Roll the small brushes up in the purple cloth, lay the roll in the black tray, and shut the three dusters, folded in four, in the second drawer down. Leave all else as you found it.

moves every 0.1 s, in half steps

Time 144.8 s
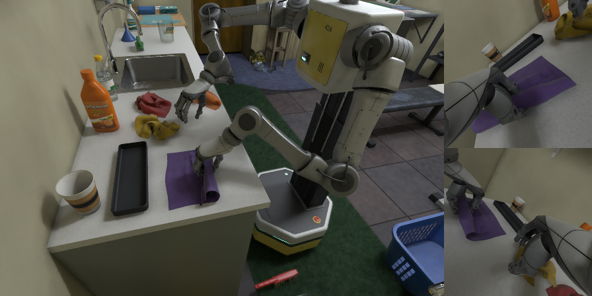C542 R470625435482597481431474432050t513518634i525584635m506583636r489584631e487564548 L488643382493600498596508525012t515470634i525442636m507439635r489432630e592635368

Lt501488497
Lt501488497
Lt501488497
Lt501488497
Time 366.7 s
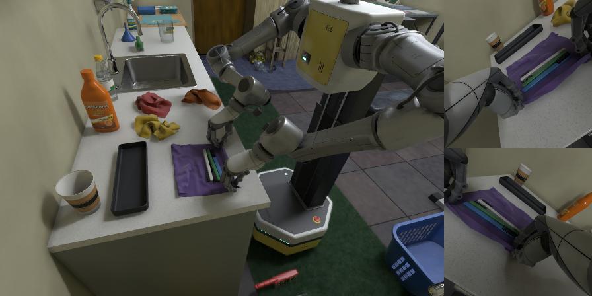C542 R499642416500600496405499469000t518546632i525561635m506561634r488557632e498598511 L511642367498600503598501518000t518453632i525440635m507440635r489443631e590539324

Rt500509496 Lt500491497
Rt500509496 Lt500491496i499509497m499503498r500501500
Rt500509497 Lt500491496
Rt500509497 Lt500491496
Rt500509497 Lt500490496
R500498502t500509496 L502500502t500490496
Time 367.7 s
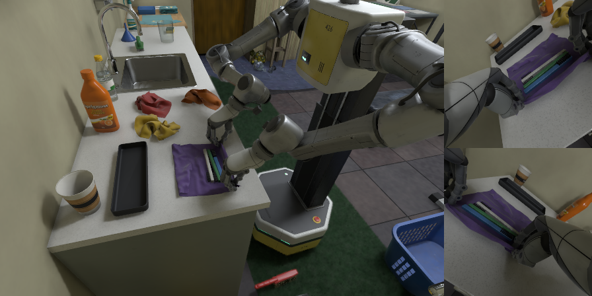C542 R498640415500600496405499469000t518546632i525561635m506561634r488557632e497597511 L510640367499600503599501517000t518453632i525440635m506441634r489444631e590538324

R490486500500502502500t500509497 L494486501500500502500t500490496e497484504
R488486500t500509496 L492488500t500490496e500492502
R488486498t500509496 L490488500t500490496e502496500
R488488498t500509496m500497499 L490488498t500490496e502496500
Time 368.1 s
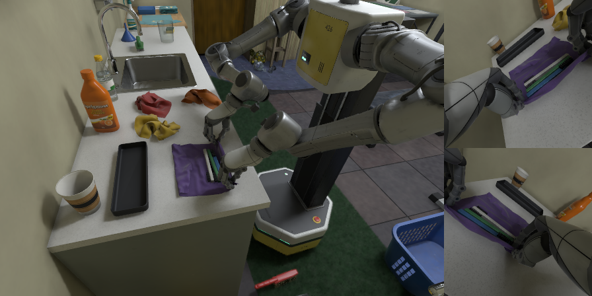C542 R495637415499600496405498470000t518546632i525561635m506561634r488557632e496595510 L508637366498600503599501517000t518453632i525440635m506441634r489444631e591537324

R488490500t500509497 L488488498t500490496e500492500
R488488500t500509497 L486488499t500490496e496490501
R488488500t500509497 L486488499t500490496e493490503
R486490499t500509496 L488490500t500490496
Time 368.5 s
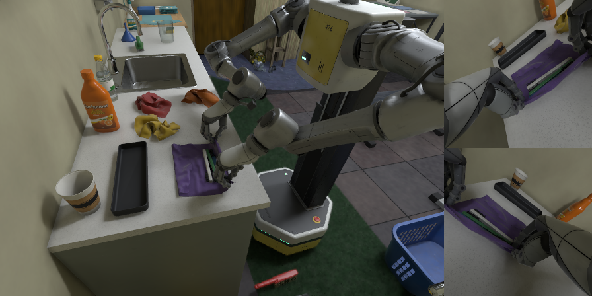C542 R493634414499600496405498470000t518546632i525561635m506561634r488557632e496593510 L505634366498600503599501517000t518453632i525440635m506441634r489444631e590536324

R486490497t500509496 L488490498t500490496
R486490497500500498500t500509496 L486490499t500490496
R486492497t500509497i499491497 L484492499500500498500t500490496
R486494499t500509497 L488494500t500490496
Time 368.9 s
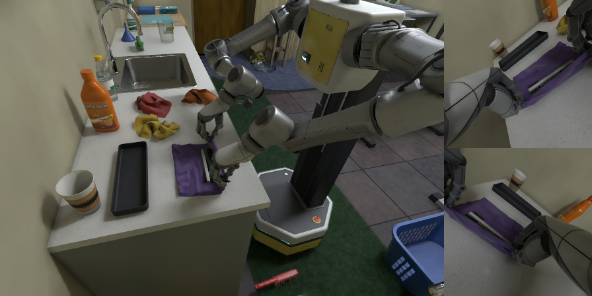C542 R489632413500600497405499470000t518546632i525560635m506560634r488557632e495591510 L502632365499600503599500517000t518453632i525440635m506441634r489444631e588534325

R490496500t500509497 L492494500t500490496
R496496501t500510496r500499500 L496496499t500490496
Rt500510496m500497499 Lt500490496
Rt500510496 Lt500490496
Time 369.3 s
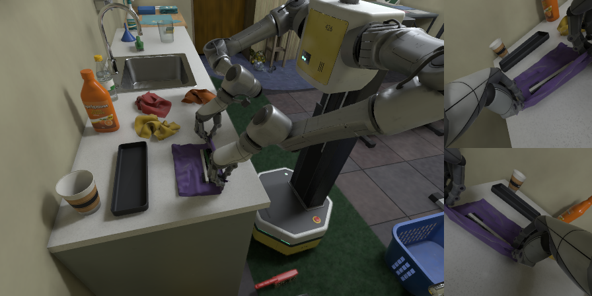C542 R488631413500600497405499470000t518546632i525560635m507560634r488556632e494591510 L501632364499600503599500517000t518453632i525440635m506441634r489444631e588533325

Rt500510496 Lt500490496
Rt500510496 Lt500490496
Rt500510496 Lt500490496
Rt500510496 Lt500490496
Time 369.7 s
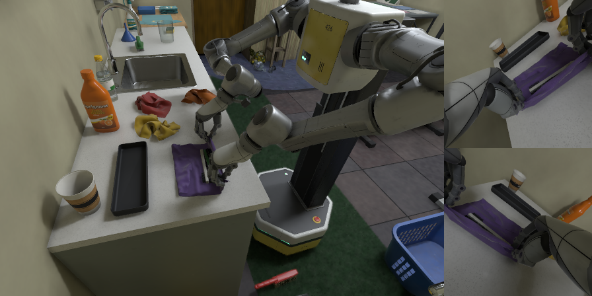C542 R488631413500600497405499470000t518546632i525560635m507560634r488556632e495591510 L501632364499600503599500517000t518453632i525440635m506441634r489444631e588533325

R502502502500500498500t500510496 Lt500490496
Rt500510496 Lt500490496
R498502502t500510496 L498500502t500490496
R494502501t500510496 L492502500t500490496
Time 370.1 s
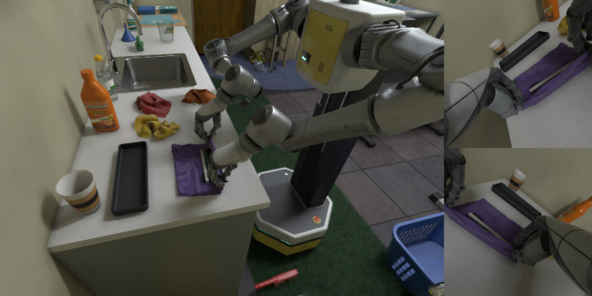C542 R488632413501600497405500470000t518546632i525560635m507560634r488556632e495591510 L500632364499600503599500517000t518453632i525440635m506441634r489444631e588533325

R488502500t500510496 L486502499t500490496
R484504499500498500500t500510496 L484502499500500498500t500490496
R482504497t500510496 L484504499t500490496
R484506497t500510496 L484506499t500490496
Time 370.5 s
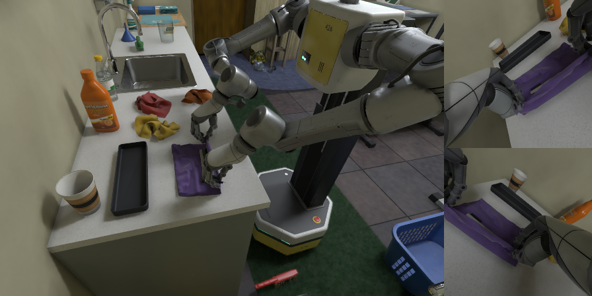C542 R484632412502600497405501469000t518546632i525560635m507560634r488556632e494590510 L497632364500600504599499517000t518453632i525440635m506441634r489444631e585533326

R484508499498500500500t500510496 L484508499t500490496
R486510499t500510496 L484508497t500490496
R484510499t500510496e496492497 L486510499t500490496
R486512497t500510496 L486512499t500490496
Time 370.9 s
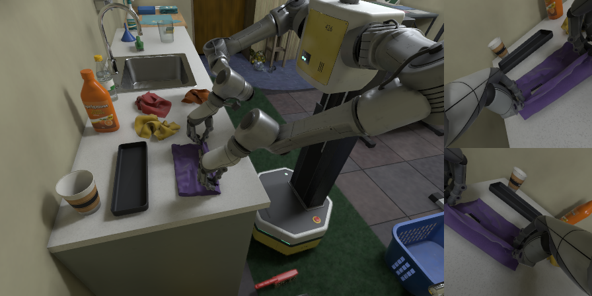C542 R481634411502600497405501469000t518546632i525560635m507560634r488556632e494590510 L493634363500600503599499517000t518453632i525440635m506441634r489444631e582534327

R486512497t500510496 L486512499t500490496
R488514500t500510496 L488512500t500490496
R490514500t500510496 L488514498t500490496
R490514500t500510496 L490516498t500490496
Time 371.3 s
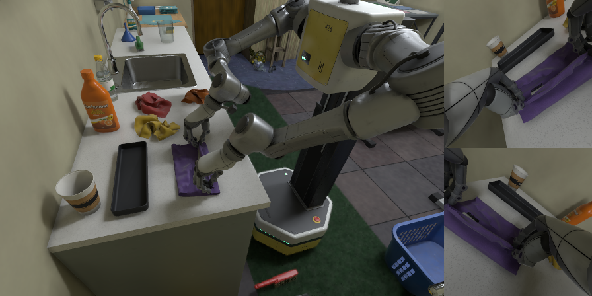C542 R478637410502600497405501469000t518546632i525560635m507560634r488556632e494591510 L490637362500600504599499517000t518453632i525440635m506441634r489444631e579537328

R492514500t500510496 L492514498t500490496
R496510499t500510496 L496510501t500490496
R498506502t500510496 Lt500490496
Rt500510496 Lt500490496
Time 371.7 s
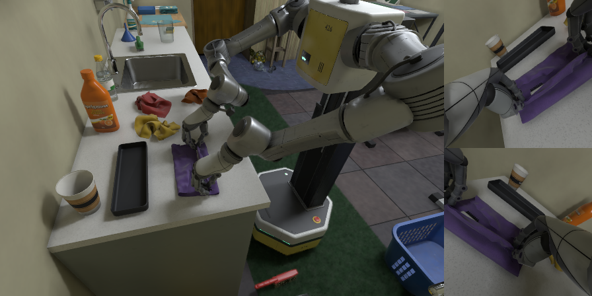C542 R477639410502600497405501469000t518546632i525560635m507560634r488556632e495591509 L489639362500600503599499517000t518453632i525440635m506441634r489444631e578538328

Rt500510496 L502500502t500490496
Rt500510496 Lt500490496
Rt500509497 L500502502t500491496i498508497
R498502502t500504498i498495498m500500499r500503500 L496502501t499496498i499504498m500499500r500497500
R494502499500502502500t498494501i499503500m500504501r500509500 L492502498500500502500t498507501i500497500m501494501r500491500e489494506
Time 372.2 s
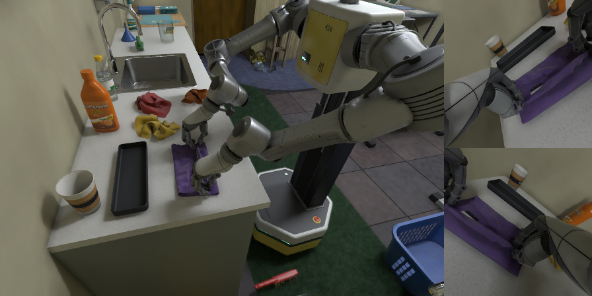C542 R476639410502600496405501469000t518546632i525560635m507561634r488557632e495591509 L489639361500600503599499517000t518453632i525440635m506441634r489443631e577538328

R494500499t498487502i500508500m500508501r500511500 Lt498514503i500492501m501491502r500492499
Rt498486502i500509500r500509500 Lt497515502i500491501r500491500
Rt498491501r500505500 Lt498509502r500494500
Ri500502500 Lt499503500i500498500
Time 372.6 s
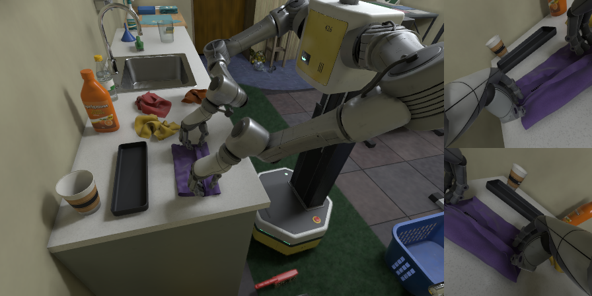C542 R475639409501600496405500470020t516533634i525569635m507568635r488568631e495591509 L488639361499600503599500517019t516467634i525432635m507432636r489432631e577538328

Rt500500501r500501500
hold
Rt500501500i500500501
hold
hold
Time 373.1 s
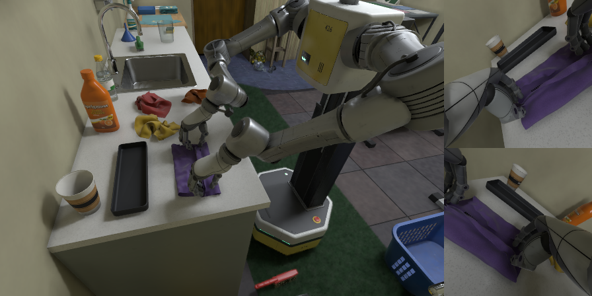C542 R475639409501600496405500470020t516533634i525569636m507569635r488569631e495591509 L488639361499600503599500517020t516468634i525431635m507432636r489431631e577538328

R499494504 L497494504
R495486503 L495486503
R489478502 L489478502
R484476501 L483476503
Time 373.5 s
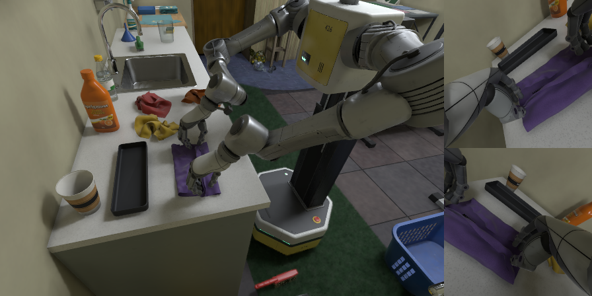C542 R474636409501600496405500470020t516533634i525569636m507569635r488569631e494590509 L486636361499600503599500517020t516468634i525431635m507432636r489431631e576536329

R477480502 L475480503500498500500
R471488503e493478497 L471486503500496502500
R467492502500500502500e493478497 L465492501498496502500
R465494501 L463496501498496502500
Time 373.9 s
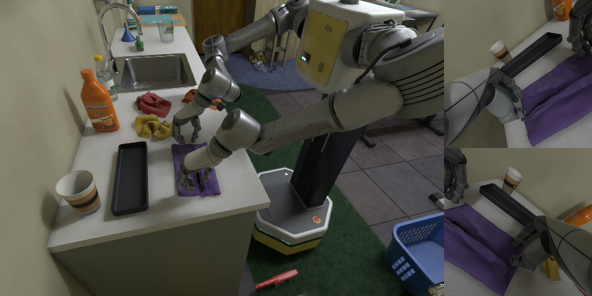C542 R468633409501600496405500470020t516533634i525569636m507569635r488569631e493586509 L480633361498600503598501519020t516468634i525431635m507432636r489431631e572534331

R465500501 L465500503
R465502499500500502500 L465500503500498502500
R467506500 L465504501
R467510500 L465510501
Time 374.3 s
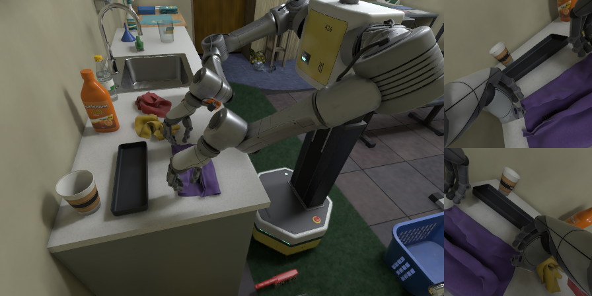C542 R460633408500600497405499470020t516533634i525569636m507569635r488569631e492585508 L472633361498600503598501520020t516468634i525431635m507432636r489431631e566535334

R473510501 L471510503
R482508501 L481508502
R491504502 L491504502
hold
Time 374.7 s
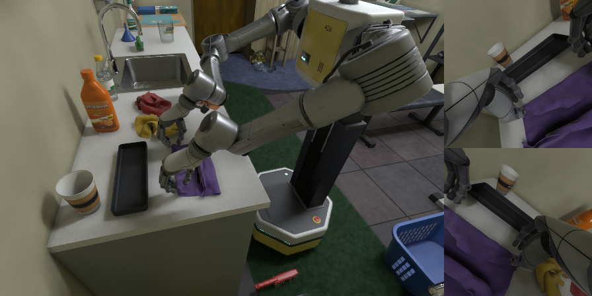C542 R456635408500600497405499469020t516533634i525569636m507569635r488569631e493585507 L467635361498600503598501520020t516468634i525431635m507432636r489431631e563537336

hold
hold
R501506504t500501500i500497500m500498500r500498500 L504506503t500498500i500502500m500502500r500501500
R501512506t500503499i500497499m500499499 L504510501t500497500i500501500r500502500
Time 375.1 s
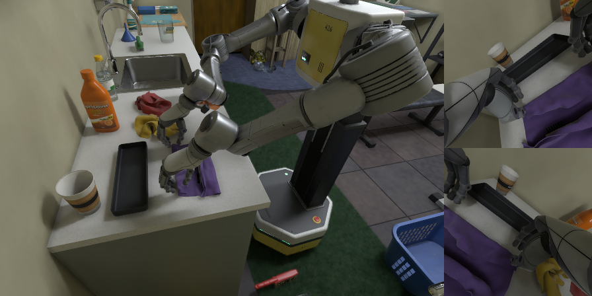C542 R456635408499600497405498470019t516533634i525568636m507568635r488569631e493586508 L467635361498600503598502520019t516467634i525432635m507432636r489431631e563537336

R500518508t501508498i500494498m500498499 L504518499t501492498i500504499m500503499
R500520508t500499500i500499500m500501500 L504522499t500499500i500501500m500501500e493510503
R500524508t500504499i500497499m500499500e502504502 L504524501i500501500e491512502
R500524508t500508498i499495499m500497500e502502502 L504524501e493514503
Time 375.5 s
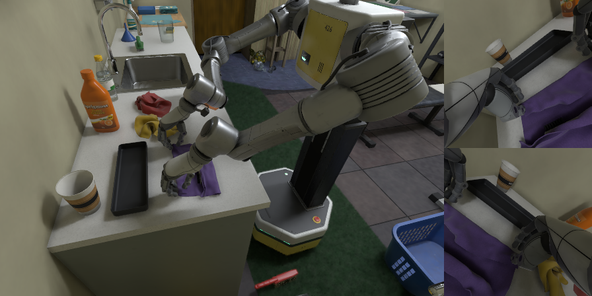C542 R456639409500600497405499470014t516536633i525565635m507567635r488567631e493587508 L468639360498600503598502520014t516464634i525434635m507434635r489433631e562540335

R501520504t501514496i499492498m500495499 L504520503e493512503
R502514502t500511496i499494498 L502514502
Rt498491503i501506502m500502501 L502508502
hold
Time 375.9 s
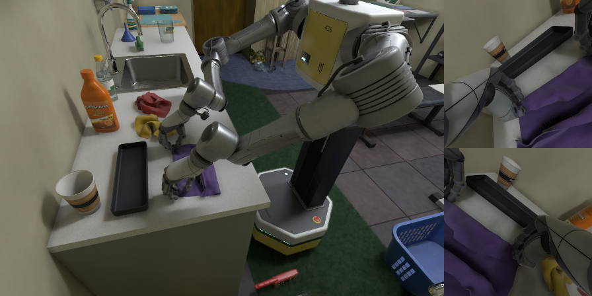C542 R455642410499600497405498470000t518545631i524560634m507563634r488567631e494589509 L468642360498600503598502520015t516465634i525434635m507434636r489433631e562542335

hold
hold
R502502502i500501500
R502504502 L502502502
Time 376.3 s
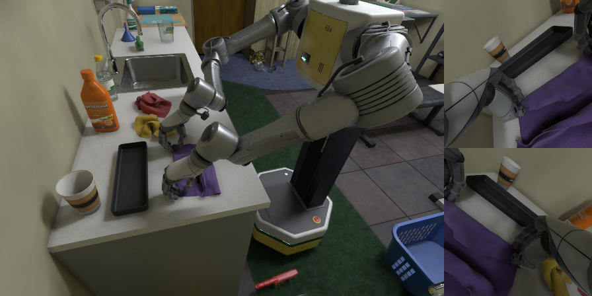C542 R456642410499600497405498470014t516535634i525566636m507566635r488567631e494589509 L468642360498600503598502520015t516465634i525434635m507434636r489433631e562542335

R502506502 L502504502
R502508502 L502504502
R502510502 L502504502
L502506502
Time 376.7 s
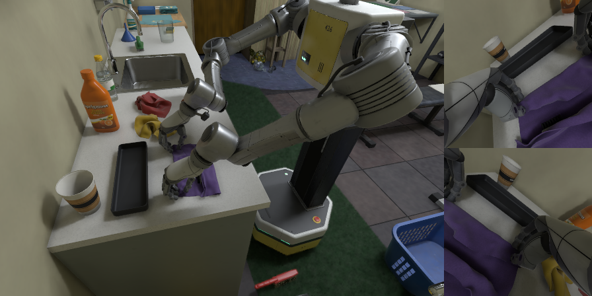C542 R456643410499600496405498469014t516536634i525566635m507566635r488567631e494589508 L468643360498600503598502520014t516465634i525434635m507434636r489433631e562543335

Rt500499500
hold
Rt500498500
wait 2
Rt500499501i500498500m500498500r500498500 Lt500500501i500501500m500502499r500501500
Ri500499500m500499500r500496500 Lt500499500r500504500
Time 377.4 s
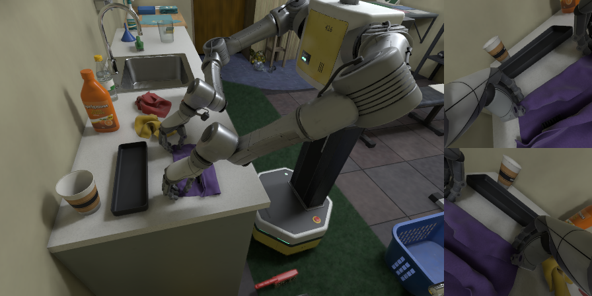C542 R456643410500600497405499469013t516536634i525565636m507565635r488566632e494589508 L468643360498600503598502520013t516464634i525434635m507435635r489433631e562543335

Rt500506499i499496499m500498499r500494500 Lt501492498i499504499m500503499r500507500
Rt501513496i499492497m500496498r500494500 Lt501485495i499508498m499505499
Rt501516495i499490497m500495498 L500506502t501484494i499508497
Rt501512496 Lt500489496m500504499r500502500
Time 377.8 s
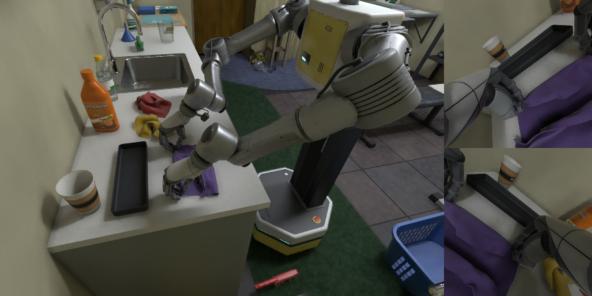C542 R456644409500600497405499469000t518545632i524559634m507561634r488559632e494589508 L468643360498600503598502520000t518454631i524439634m506439634r489440631e562543335

Rt500508498r500499500 Lt500492497i499505498
Rt500508497m500498499r500499500 L504504503t500492497
Rt500508497i499495498m500497500r500498500 Lt500492497
R502508502t500509497i499494498 L502506502t500492497r500501500
Rt500509497 Lt500492497
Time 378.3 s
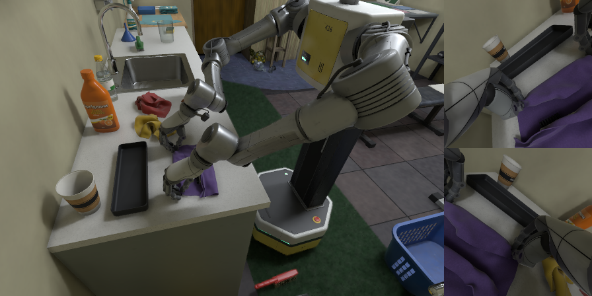C542 R456643410499600496405498470000t518545632i524559634m507560634r488558632e494589508 L468643360498600503598502520000t518454631i524439634m507440634r489441631e562544335

Rt500509497i499493498m499497499r500499500 Lt500492497
Rt500509497r500499500 Lt500492497m500503499
Rt500509497 Lt500492497
Rt500510496m500497499r500499500 L502508502t500492497
Rt500510496 Lt500492497
Rt500510496 L502506502t500492497
Rt500510496m500497499 Lt500492497
Rt500510496 Lt500492497
Rt500510496 Lt500492497
Rt500510496 Lt500492497
Rt500510496 Lt500492497
R501504504t500510496 L504502503t500492497
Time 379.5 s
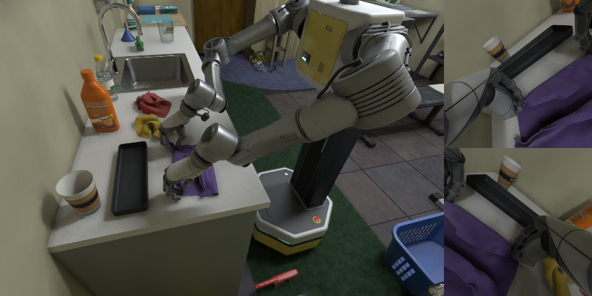C542 R456643410499600496405498470000t518546632i524559634m506559634r488556632e494589508 L468643360498600503598502520000t518454631i524439634m507440634r489442631e562544335

R505498505t500510496 L506496503t500492497
R507490505t500510496i499492497 L509488504t500492497
R511482506t500510496m500497499r500499500 L511480504t500492497i500506498
R515476507t500510496 L515474505t500492497
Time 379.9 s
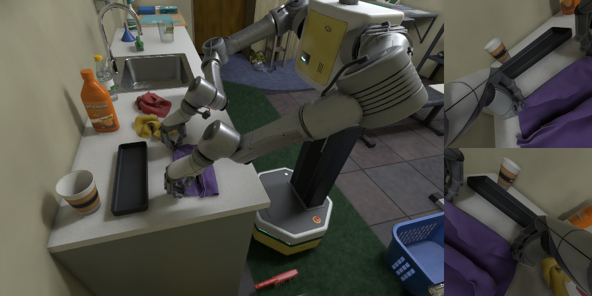C542 R457641410499600496405498470000t518546632i525558634m506559634r488555632e494589509 L469641360498600503598502520000t518454631i524439634m507440634r489442631e563542335

R515476507t500510496 L516476503t500492497
R515480507t500510496 L516480503t500492497
R517482505t500510496 L515482505t500492497
R517482505t500510496 L518482503t500492497
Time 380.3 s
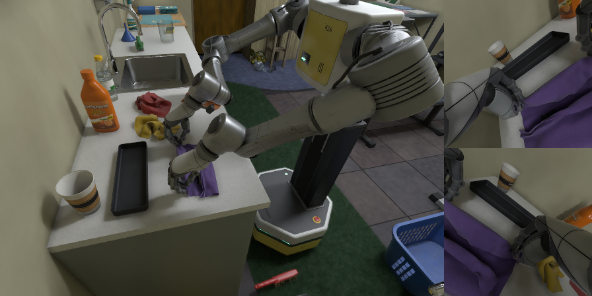C542 R460636411499600496405498470000t518546632i525558634m506558634r488555632e493588511 L473636361497600503598502520000t518454631i525439634m507440634r489442631e566538333

R519482506t500510496 L520482504t500492497
R519482506t500510496 L519482506t500492497
R521482506t500510496e495486503 L519484506t500492497
R521486506500500498500t500511496e496484501 L519486506503500496500t500492497
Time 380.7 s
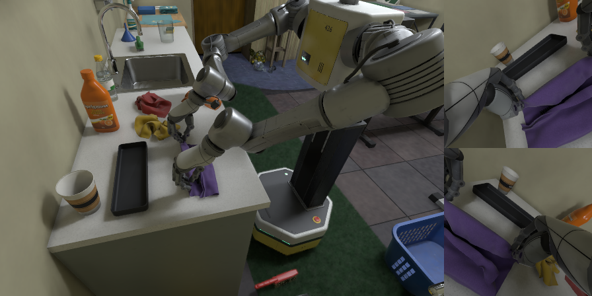C542 R464632412499600496405498470000t518546632i525558634m506558634r488555632e492586512 L476632361498600503598502520000t518454631i525439634m507440634r489442631e570535332

R521488506501498494500t500511496 L520488504503500494500t500492497
R521488506502500492500t500511496 L522488504502500492500t500492497
R523488507502500492500t500511496m500497499 L522490504500500492500t500492497i499506498
R523490507503500494500t500511496 L522490504502500492500t500492497
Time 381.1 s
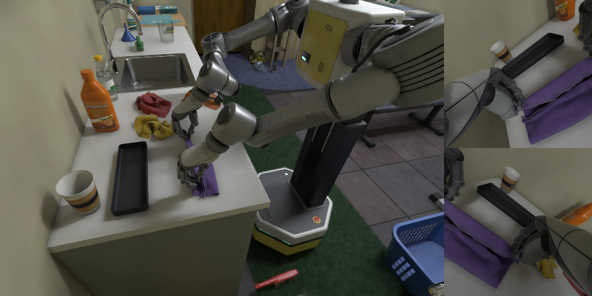C542 R469630413504600497405503469000t518546632i525558634m506558635r488555632e492585512 L481630361503600504598496520000t518454631i525439634m507440634r489442631e571530332

R523490507503500494500t500511496 L521490506501500494500t500491497r500501500
R519492506501500494500t500511496 L517490505501500494500t500491497
R513494505t500511496r500499500 L513494505t500491497e504494501
R507498503500500498500t501511496 Lt500491497i499507498e502504498
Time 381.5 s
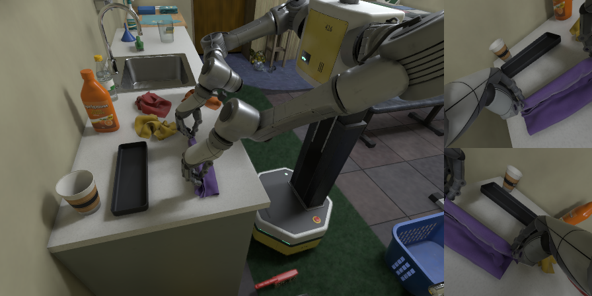C542 R472628413507600498405506469000t518546633i525558635m507558635r488554632e491585512 L484628362506600505598493520000t518454632i525439634m507440634r489443631e573528332

Rt501511495i498491497m500496498 L504500503t500491497m499503499
Rt501511495 Lt500491497
Rt501511495 Lt500491497m500504499r500501500
Rt501511496 Lt500491496i498508497
Rt501512496 Lt500490496
Rt501512496 Lt500490496r500501500
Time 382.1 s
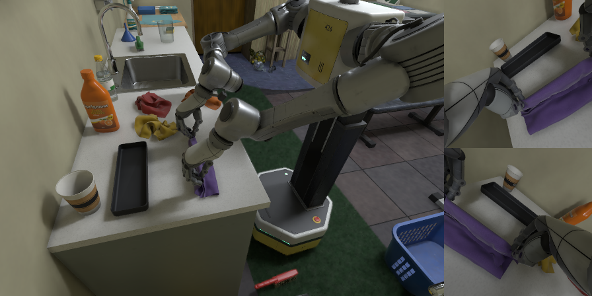C542 R472628413508600498405507469000t518546633i525558635m507558634r488554632e491584512 L484628362506600505598493520000t518454632i525439635m507442634r489444631e574528332

Rt501512496 Lt500490496
Rt501512496 L504500503t500490496
R506500503500500498500t501512496 L507500503500500498500t500490496
R509498504501500496500t501512495i498491497m499496499r500499500 L509498504t500490496
R513496505503500494500t501512495 L513496505499500496500t500490496
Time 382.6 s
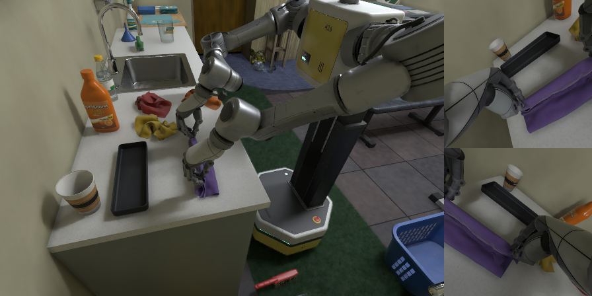C542 R473628413509600499405508469000t518546633i525558635m507558635r488554632e491584512 L485628362507600506598492520000t518454632i525439635m507442634r489444631e574528332

R517494505503500494500t501512495 L517496505499500494500t500490496e502488502
R517494505503500494500t501513495i498490496m500496498 L519494508500500492500t500490496e504492501
R517496505501500494500t501513495m500496498 L521496506502500492500t500490496
R518496503501500494500t501513495 L519496506502500492500t500490496
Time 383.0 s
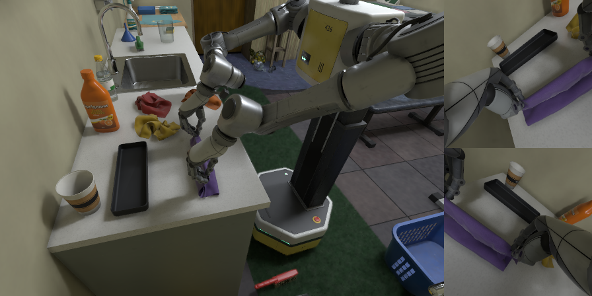C542 R476627414513599501406513470000t518546633i524558635m506557635r488553632e491584511 L488626363512599506597487520000t518454632i525439635m507442634r489444631e576526331

R519498506503500493500t501513495 L519500506501500494500t500490496
R519502506503500493500t501513495 L519502508501500494500t500490496
R517504505501500494500t501513495 L519502506501500494500t500490496
R517504505501500494500t501513495 L521502506499500494500t500490496
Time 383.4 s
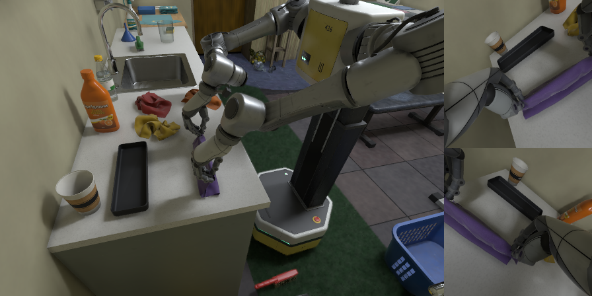C542 R480627414518598502406518470000t518546633i524558635m506557635r488553632e492584511 L492626364516598507596483520000t518454632i525439635m507442634r489444631e577525331

R517504507501500494500t501513495 L519502506499500494500t500490496
R515502505t501513495 L517502505501500494500t500490496
R511502504501500496500t501513495 L511502504t500490496
Rt501513495 L507502503500500498500t500490496
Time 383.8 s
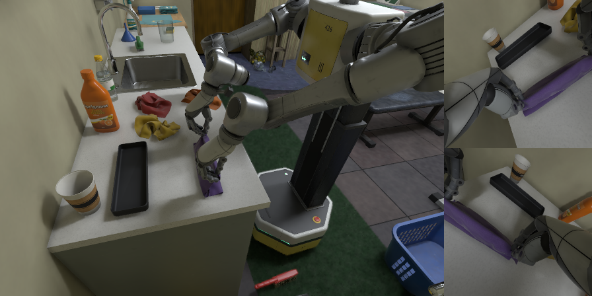C542 R483627415521598503407521470000t518546633i524558635m506557635r488553632e492585511 L495627364519598508596480520000t518454632i525439635m507442634r489444631e577524331

Rt501513495 Lt500490496
Rt501513495 Lt500490496
Rt501513495 Lt500490496
Rt501513495 Lt500490496
Rt501513495 Lt500490496
Rt501513495 Lt500490496
R504502503t501513495 Lt500490496
